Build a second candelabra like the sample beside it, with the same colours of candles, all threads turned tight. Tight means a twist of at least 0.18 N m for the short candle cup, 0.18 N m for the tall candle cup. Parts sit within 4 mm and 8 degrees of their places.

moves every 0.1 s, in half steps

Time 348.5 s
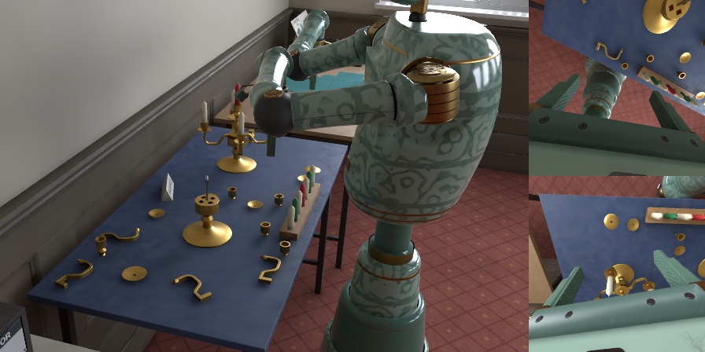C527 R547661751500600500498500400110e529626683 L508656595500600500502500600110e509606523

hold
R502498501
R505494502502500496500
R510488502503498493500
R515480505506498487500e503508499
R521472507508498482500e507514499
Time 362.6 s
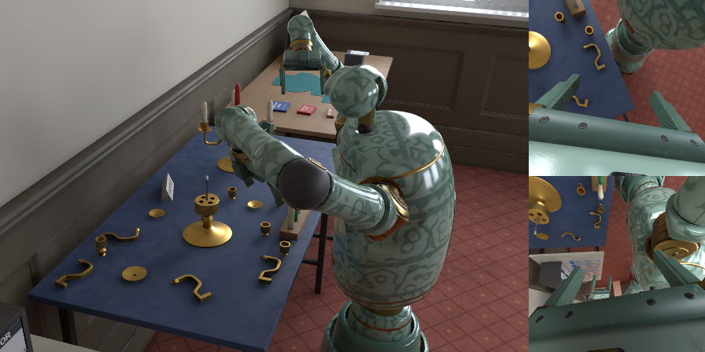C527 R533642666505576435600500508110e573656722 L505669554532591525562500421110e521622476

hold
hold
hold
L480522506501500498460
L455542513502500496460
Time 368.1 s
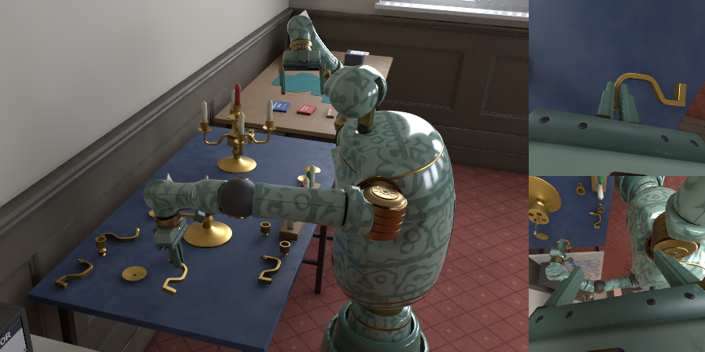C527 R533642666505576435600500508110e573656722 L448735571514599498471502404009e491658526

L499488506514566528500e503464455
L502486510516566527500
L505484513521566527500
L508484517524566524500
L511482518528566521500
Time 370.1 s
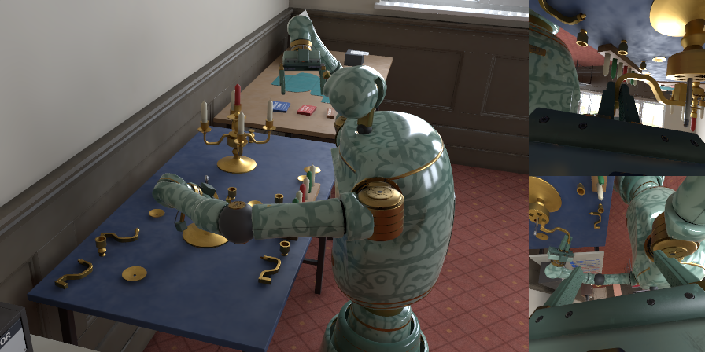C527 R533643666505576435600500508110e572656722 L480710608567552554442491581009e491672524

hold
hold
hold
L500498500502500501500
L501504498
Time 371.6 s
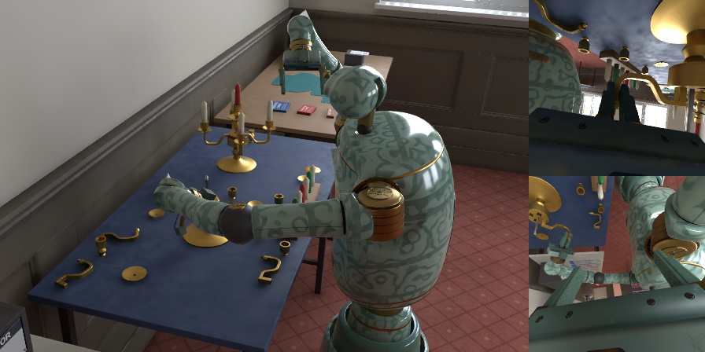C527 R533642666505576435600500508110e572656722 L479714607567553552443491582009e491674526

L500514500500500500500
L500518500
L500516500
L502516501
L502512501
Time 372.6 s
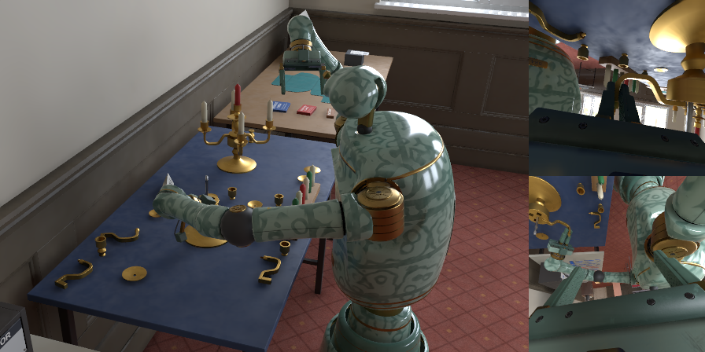C527 R533642666505576435600500508110e572656722 L479720607567553552443492582009e492677528

hold
hold
hold
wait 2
L484480486
L465460471498498499509
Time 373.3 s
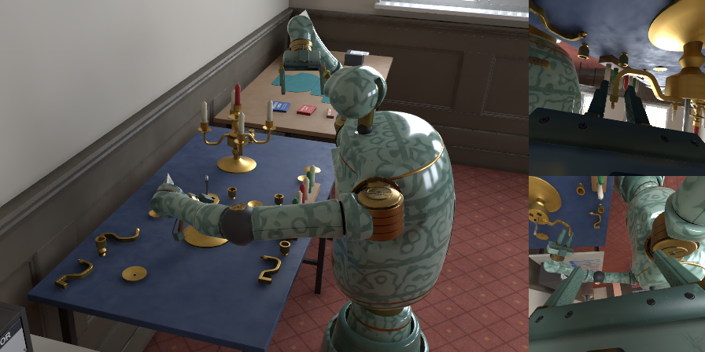C527 R533643666505576435600500508110e572656722 L477717606567553552443492582027e491676528

L451450458495494502500
L449452448486488507500
L447458432474476514500
L446466416463464523500
L445472403460456530500e512424396
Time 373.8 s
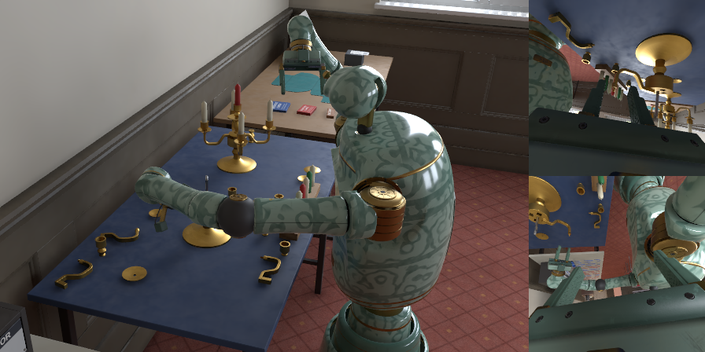C527 R533642666505576435600500508110e572656722 L463706588548571551428500569036e491664516

L443476398459452532500
L445482394458450529500
L446488390456450524500
L452496388456450520500
L454500387456452515500
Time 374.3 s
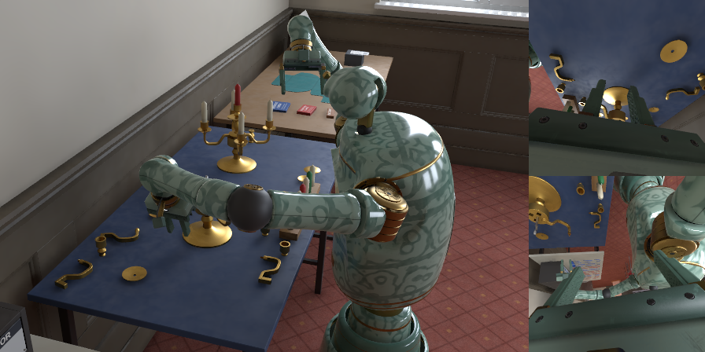C527 R533642666505576435600500508110e572657722 L449703560510594532405500530036e497647496

L465504403463458510500
L475506425471468507500
L488506457481482503500
hold
hold
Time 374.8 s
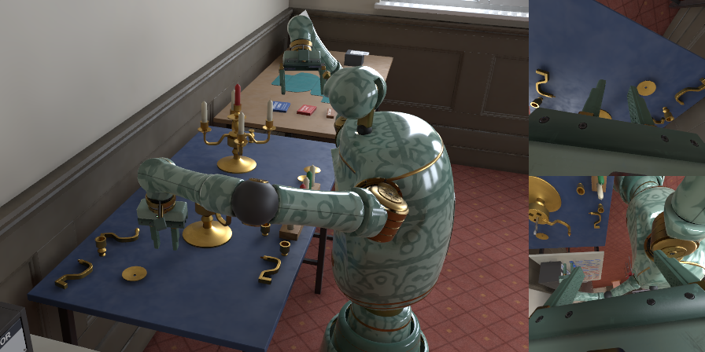C527 R533642666505576435600500508110e571657722 L445704547502599516401500511036e499642493

L500500500500500500500
B500500499
B501497493
B504492481
B507485467
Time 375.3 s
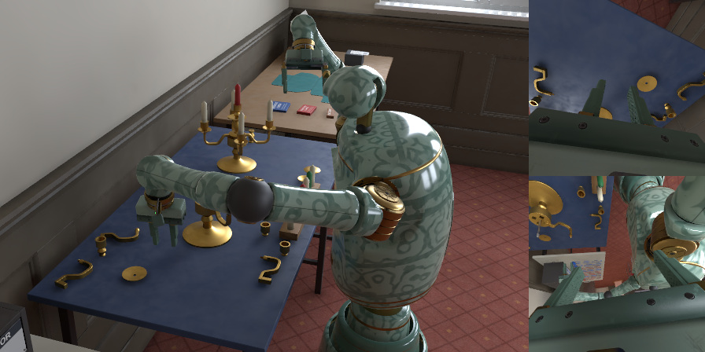C527 R535642669503576435600500504110e574657724 L443704554502599516401500514036e497642497

B510480453
B511475442
B512471433
B513468427
B514467424
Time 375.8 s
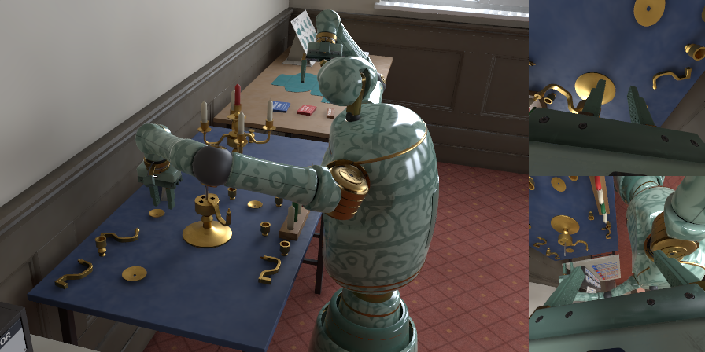C527 R552642696488576436598500481110e600657739 L435705605506599515407500536036e476642534

L502498501 B514467423
B514467425
B513469430
B512473437
B510478447
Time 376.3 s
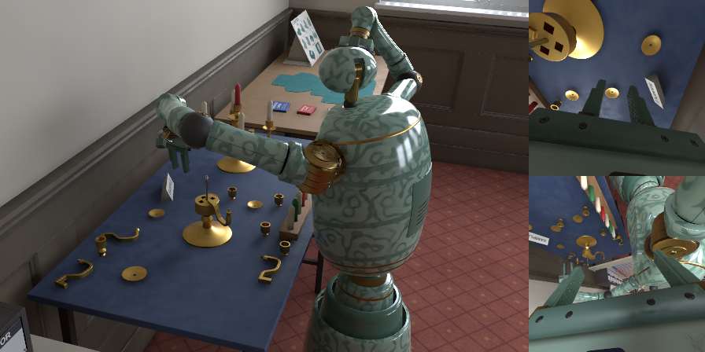C527 R576643720472576441590500457110e634657749 L440704661509599512419500559036e462642583

B508483459
B506488473
B503494487
hold
hold
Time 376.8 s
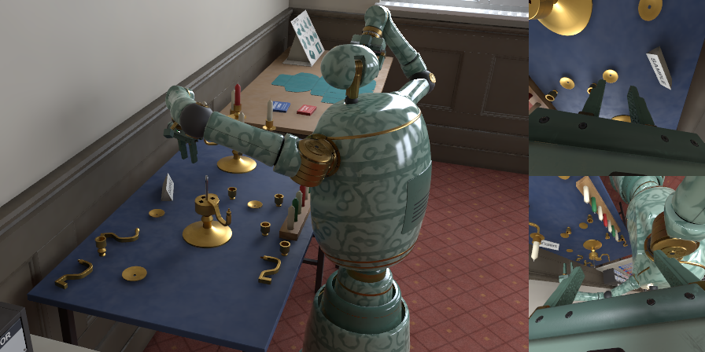C527 R583642725468576443587500451110e647657751 L444704675510599512423500564036e460642600

hold
hold
L474508480490486507500
L446518454481470513500
L426530431473458516500
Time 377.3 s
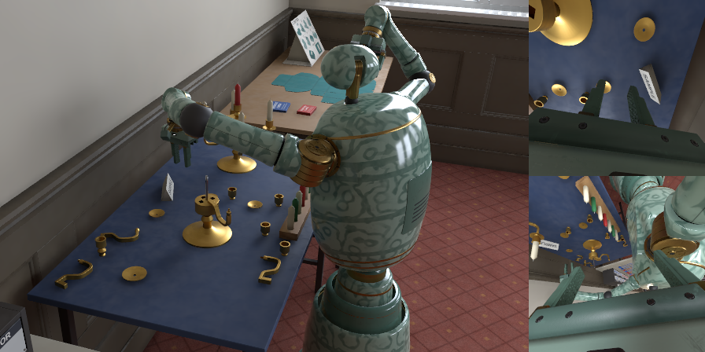C527 R583642725468576443587500451110e646657751 L437707669503600504415500553036e460641600

L419538417468452518500
L420548409465450515500
L426556405466450513500
L433564406470452508500e491548511
L438566409472454505500e489570510
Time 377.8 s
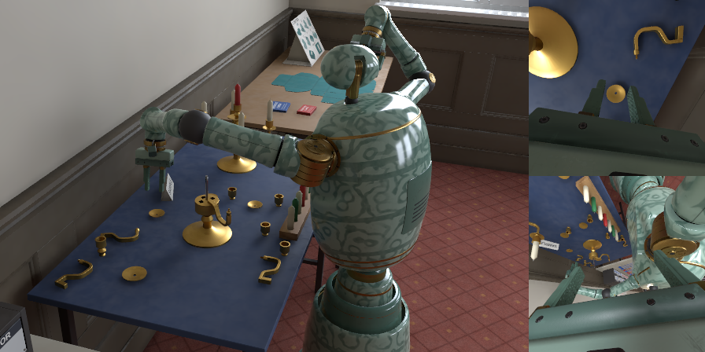C527 R583642725468576443587500451110e646657750 L417721646498597476401501511036e459647602

L446572410474456504500
L455572416477460503500
L465560432482468501500e501572522
L475546449487478499500
L488526473494488499500
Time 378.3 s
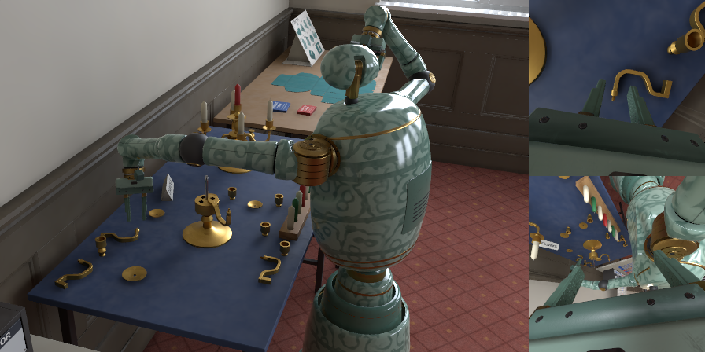C527 R583642725468576443587500451110e646657750 L407737628508592461402501481036e458666607

L496508489
hold
hold
L502520495
L506538492
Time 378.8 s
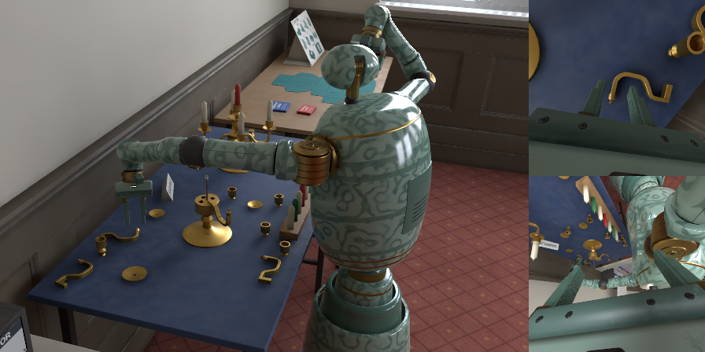C527 R583642725468576443587500451110e646656750 L407740627508592461402500481036e458668607

L506544492
L502538496
L503530499
L502520501
L500508500
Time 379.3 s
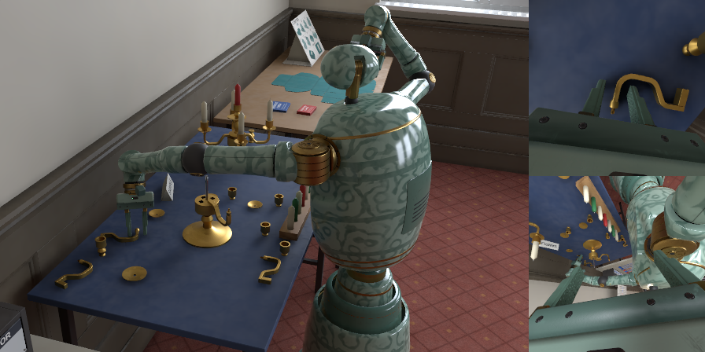C527 R583642725468576443587500451110e646657750 L408748627508592461402500481036e459674608

L501502498
L501500498499500502500
L501500498499500502464
hold
hold
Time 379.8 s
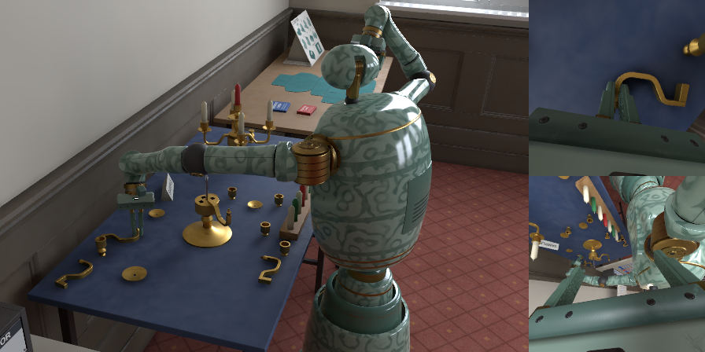C527 R583642725468576443587500451110e647657750 L408748626507592461402499481008e459674608

hold
hold
hold
hold
L498474499
L501446503502498501500
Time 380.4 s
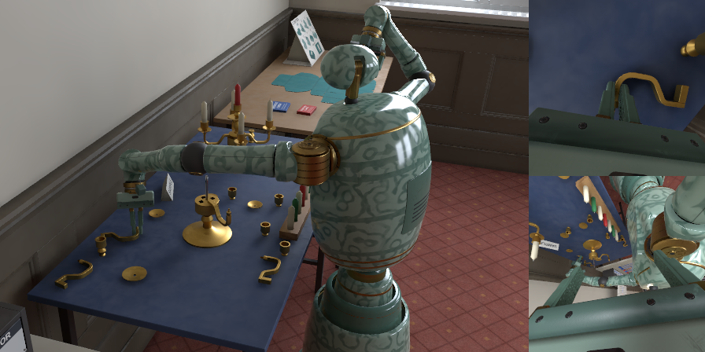C527 R583643725468576443587500451110e646657750 L408745626507592461402499481008e459673607

L518426519505484502500
L539422540510468502500
L552428561514452504500
L554438575518440508500
L546444582520434514500
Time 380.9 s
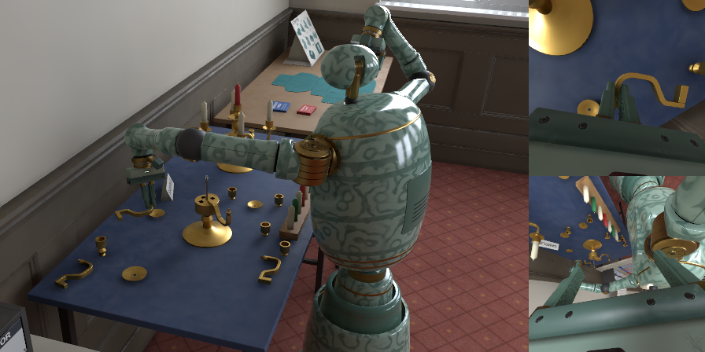C527 R583642725468576443587500451110e646657750 L418728640515596476416500446008e457659601

L532446580522434519500
L516448575522436523500
L504452570523438528500
L495454566521438531500
L490458557517440536500
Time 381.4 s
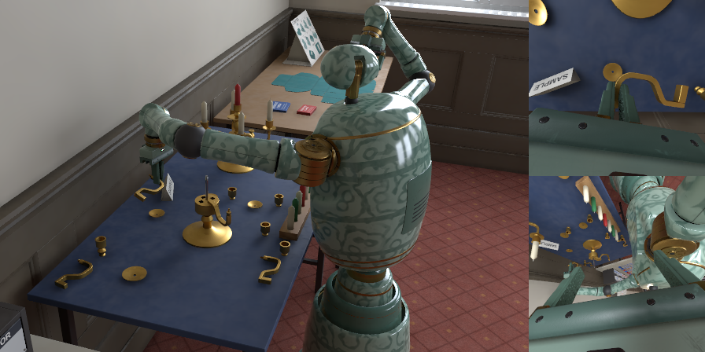C527 R583642725468576443587500451110e646657750 L420715658498600500459499409008e457654596

L487462549512442541500
L486464540511444544500
L493470530507446547500
L501476518502448549500
L511482509494450552500
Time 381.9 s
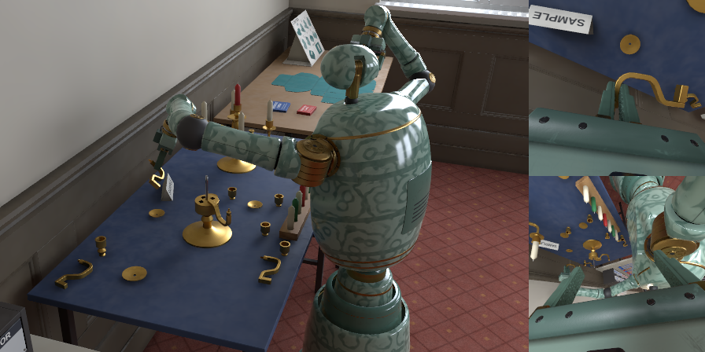C527 R583642725468576443587500451110e646657750 L419708666458591495507498400008e458649598

L522486499490452552500
L537490490487454553500
L551496479482458554500
L570504470477460551500
L582506464474464548500
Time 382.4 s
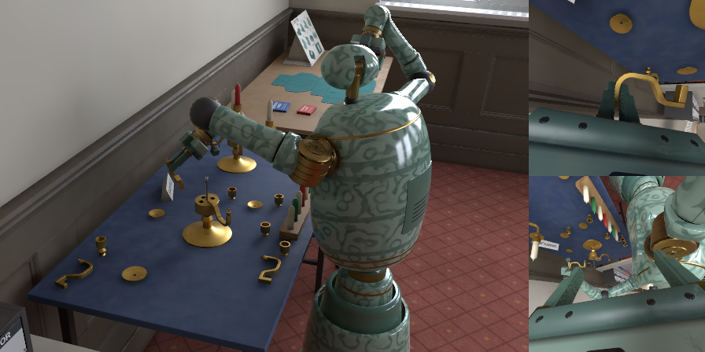C527 R583642725468576443587500451110e646657750 L431707662429560463545498411008e464643616

L579506465475470541500
L566504470480476530500
L541504481487486514500
L517502492494494504500
hold
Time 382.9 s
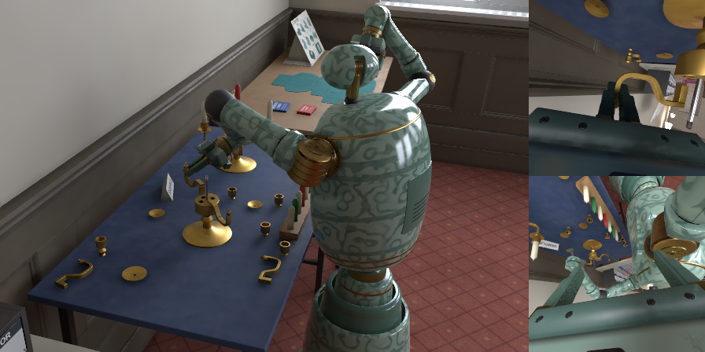C527 R583642725468576443587500451110e646657750 L442709658426541447557497418008e473642631

hold
hold
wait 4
L505510498498498499500
L508520497497496501500
L505520498
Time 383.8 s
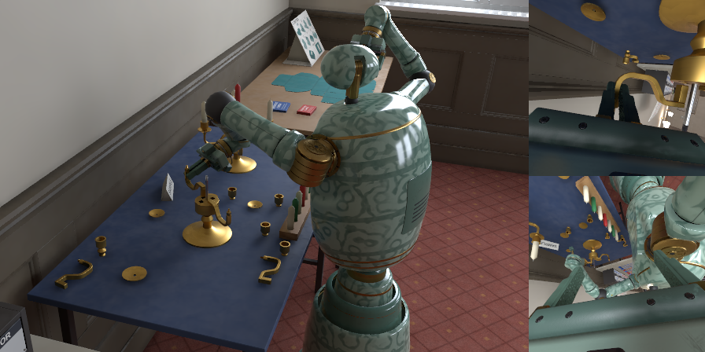C527 R583642725468576443587500451110e646657750 L443712657427540445559496419008e473644632

L503512499
L501508498
L501506498
hold
L501502498
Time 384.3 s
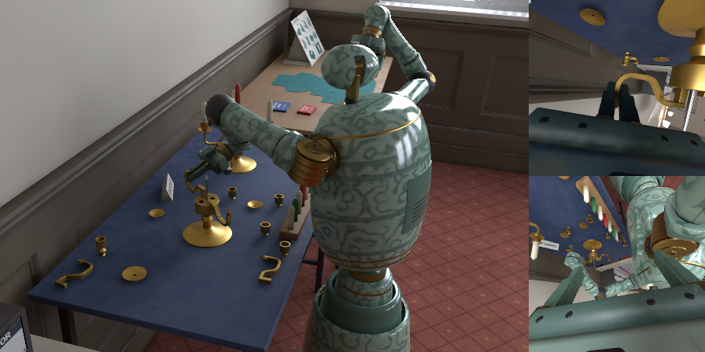C527 R583643725468576443587500451110e646657750 L443714657427540445559496419008e473646633

hold
hold
L503510499500500500500
L503522499
L501526498
L502520496502498501500
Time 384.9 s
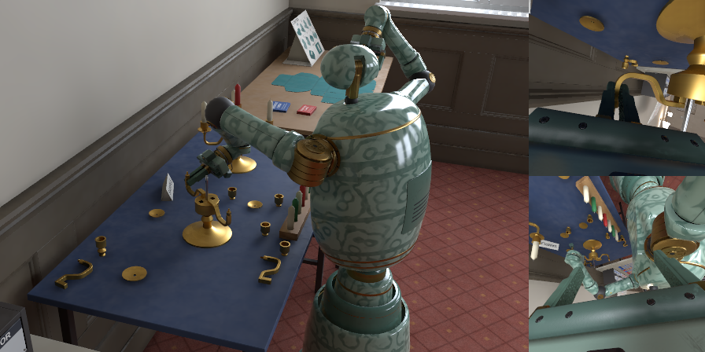C527 R583643725468576443587500451110e646657750 L443717657427540445559497419008e473649634

hold
L503502497500500500500
hold
hold
L502498496500498500518
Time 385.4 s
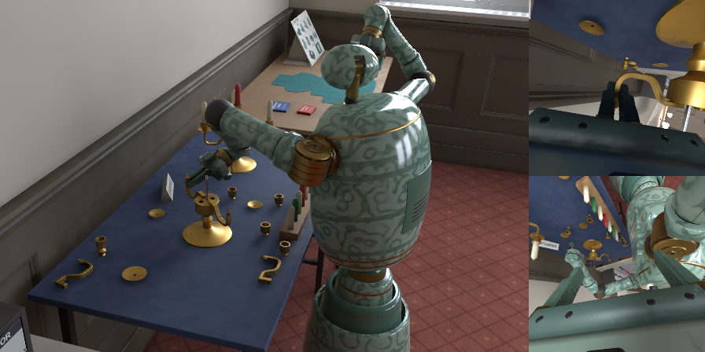C527 R583643725468576443587500451110e646657750 L443719658427541445559497419008e473650634

hold
L501498498
hold
hold
hold
L521480516
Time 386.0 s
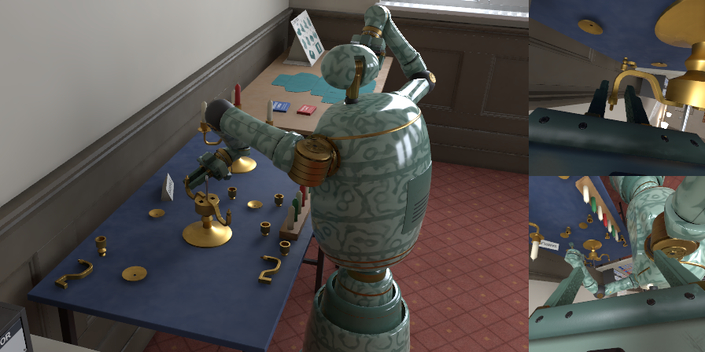C527 R583642725468576443587500451110e646657750 L444719657427541444560497420026e473650634

L543462530503502499510
L564458533507510494500e528454517
L574470525515518487500e514450498
L581494510519532471500e483464464
L584514498523542458500
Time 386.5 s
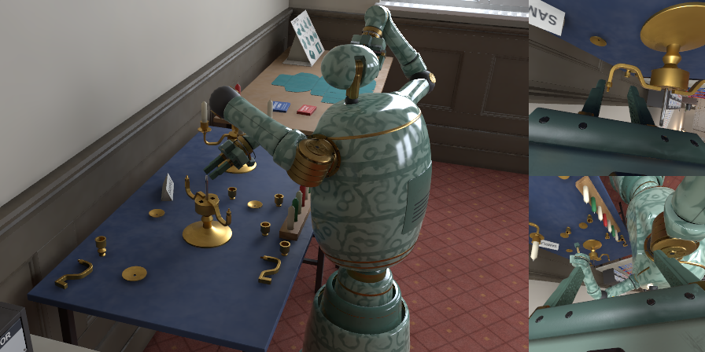C527 R583643725468576443587500451110e646657751 L461713664426556463544499410036e476641634

L584524494523550449500
L579530494518552446500
L569536498511548450500
L557534499507544455500
L536522499502528470500
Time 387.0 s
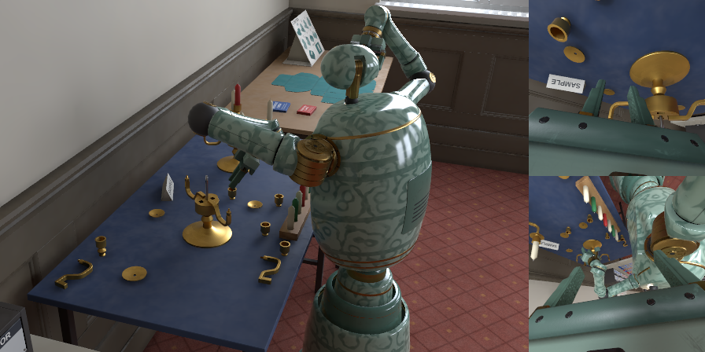C527 R583642725468576443587500451110e647656750 L479720663448586499503500400036e463646616

hold
L503502499
hold
hold
hold
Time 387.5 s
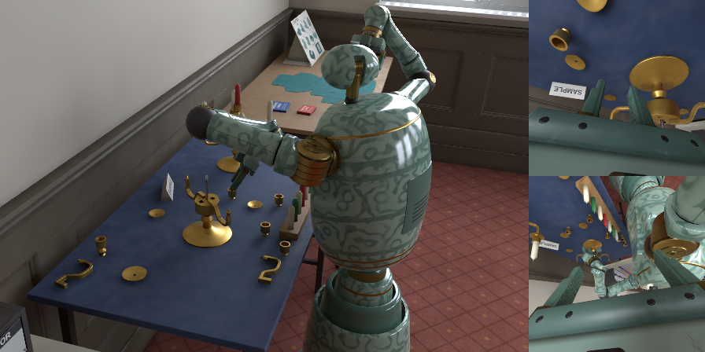C527 R583642725468576443587500451110e647656750 L480721663450587499501500400036e462648613

hold
L498500499
hold
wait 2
B498500504
B493501515
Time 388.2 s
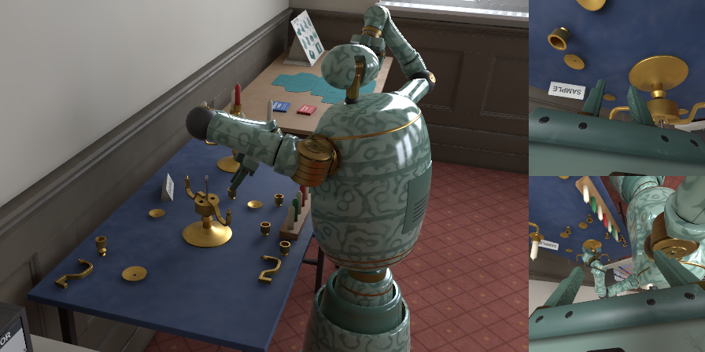C527 R583643725469576443588500452110e646656750 L480721662451587499502500400036e462648613

B485502530
B477502546
B471502558
B466503568
B464503573
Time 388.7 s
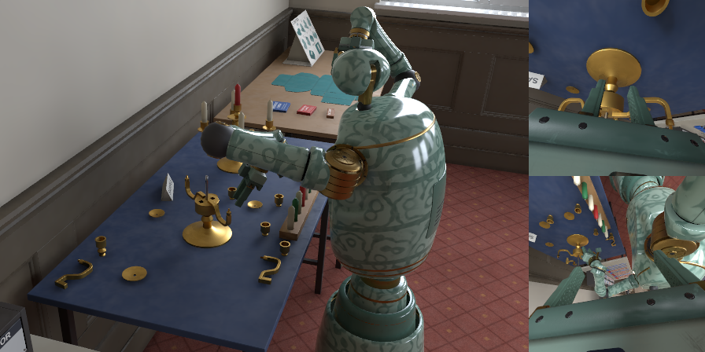C527 R574643713480576438595500470110e633656751 L485721632452587489521500402036e475648584

B464503574
B465502570
B468502563
B474502553
B481502539
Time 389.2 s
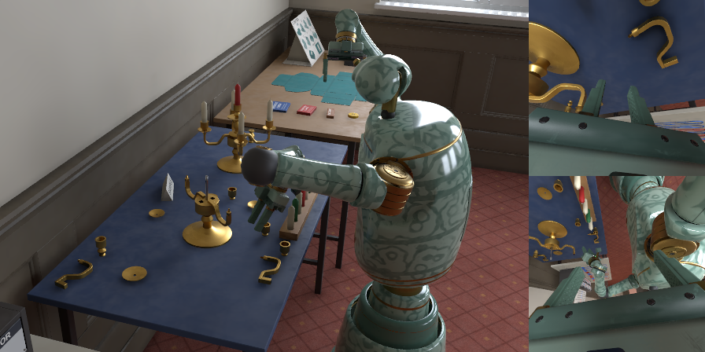C527 R568642697495576435600500492110e615656748 L499721598455587479543500410036e501648547

B489502523
hold
hold
hold
hold
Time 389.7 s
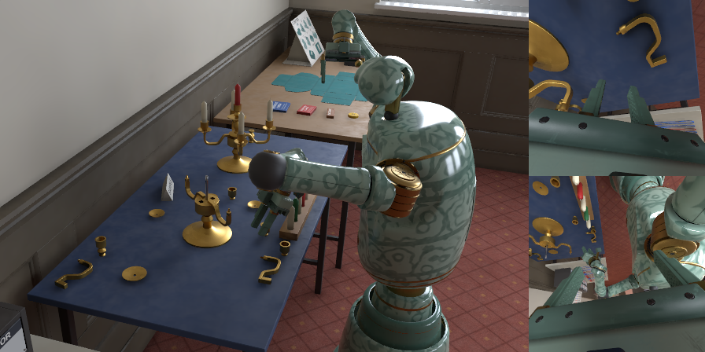C527 R566643696496576435600500495110e612656747 L500721595456587477545500411036e506648542

hold
L515516505507518484500
L530532511513538466500
L537542515515550456500
L536542516512552455500
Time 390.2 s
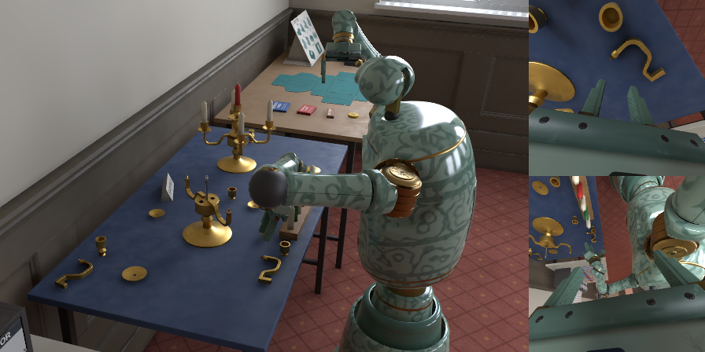C527 R566642696496576435600500495110e612656747 L506728597474596494520499402036e507655533

L535542516507552455500
L529542513503552455500
L523538508499550458500
L517532506498544462500
L510518502497528477500
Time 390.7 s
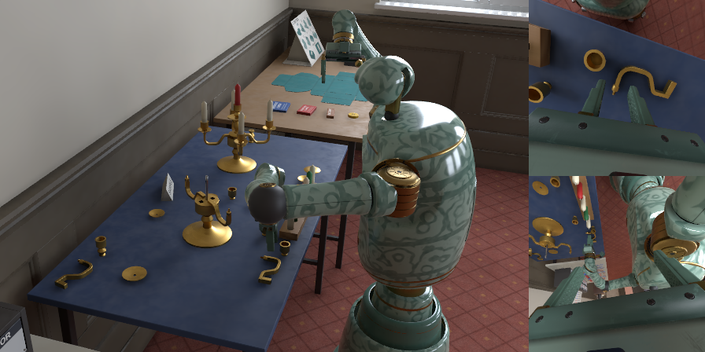C527 R566642696496576435600500495110e612656747 L512738600510599498477500403036e507664531

hold
hold
hold
hold
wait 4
L501518498500502500500
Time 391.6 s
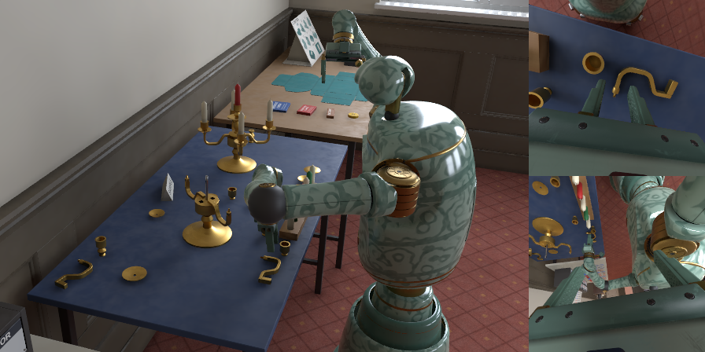C527 R566642696496576435600500495110e612656747 L512738599511599497475500403036e507664532

L502538495
L502546495
L502542496
L501532498
L500520500
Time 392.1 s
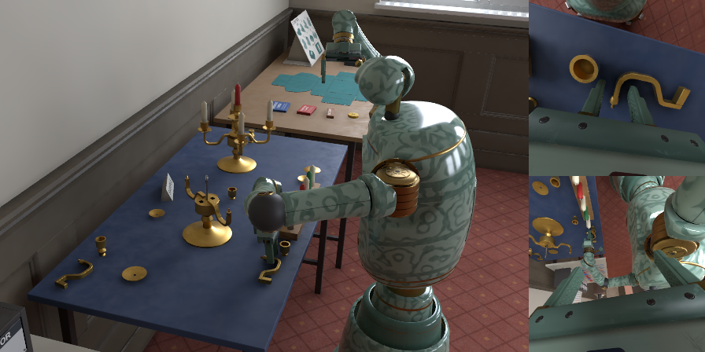C527 R566642696496576435600500495110e612656747 L512748599511599497474500403036e507670532

L500510500
hold
hold
L501498498500500500464
hold
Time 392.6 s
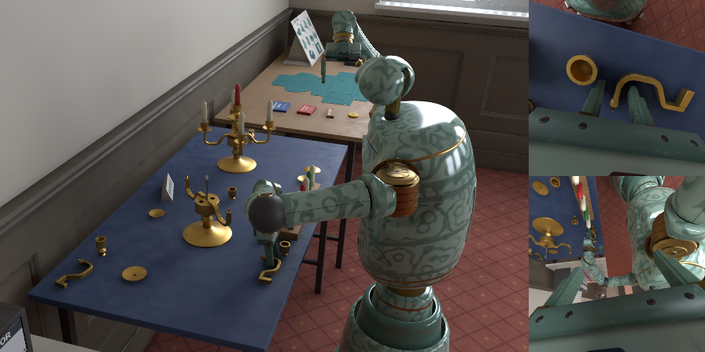C527 R566642696496576435600500495110e612656747 L512749599511599497474500403028e507671532

hold
hold
hold
hold
L502474501
L500450500500502500500
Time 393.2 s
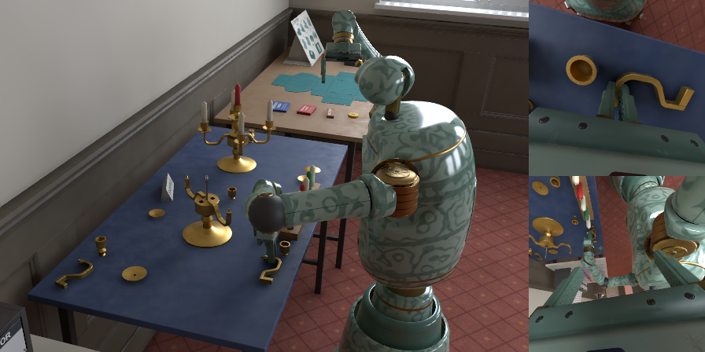C527 R566643696496576435600500495110e612656747 L512748599511599497474500403008e507670532

L499442493500514500500
L499452488500528500500
L498470484498546499500
L496488480499560497500
L497498481499568497500
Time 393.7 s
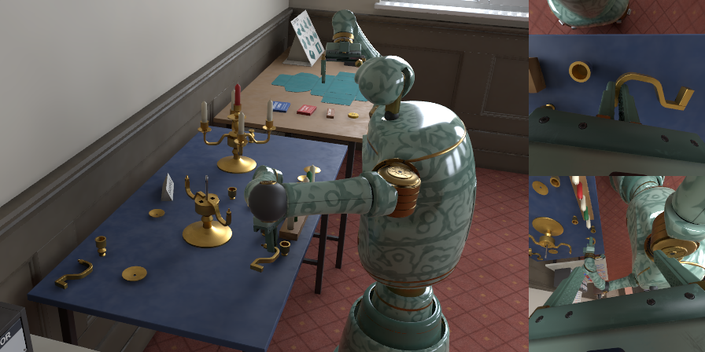C527 R566642696496576435600500495110e612656747 L512738596510599494446500416008e507661530

L496498485498568499500
L498496490497568501500
L498498490499568502500
L499500488500570500500
L499502488500570500500
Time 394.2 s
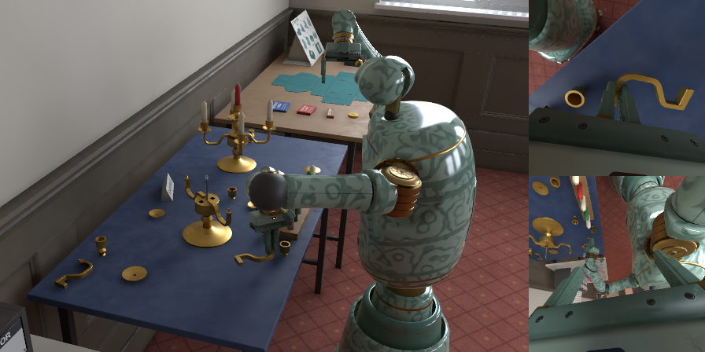C527 R566642696496576435600500495110e612656747 L511738592505599488407500464008e507656532

L498504484502568501500
L500508480502568501500
L499512473502564501500
L499514473502556501500
L501508483502534501500
